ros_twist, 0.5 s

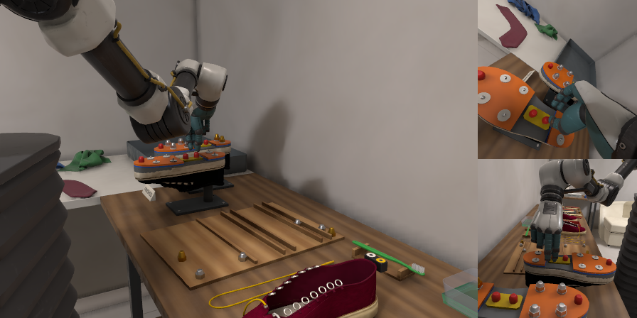R 620 -356 181, 0 -1 -100, 93 37 -1, 20, tips 15 30 124, 23 64 126, 6 65 125, -10 40 66, -21 39 60. Base. Camera -530 -368 418, 97 -10 -24, -10 -99 -1

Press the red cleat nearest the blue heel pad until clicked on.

twist: {linear: {x: -0.029, y: -0.007, z: 0.017}, angular: {x: 0.00, y: 0.00, z: 0.00}}
gripper: {position: 0.021}
thumb: {thumb_x: 0.000, thumb_y: 0.000, thumb_z: 0.000}
index: {index_x: 0.000, index_y: 0.000, index_z: 0.000}
middle: {middle_x: 0.000, middle_y: 0.000, middle_z: 0.000}
ring: {ring_x: 0.000, ring_y: 0.000, ring_z: 0.000}
little: {little_x: 0.000, little_y: 0.000, little_z: 0.000}
cmd_vel: {linear: {x: 0.000, y: 0.000}, angular: {z: 0.000}}
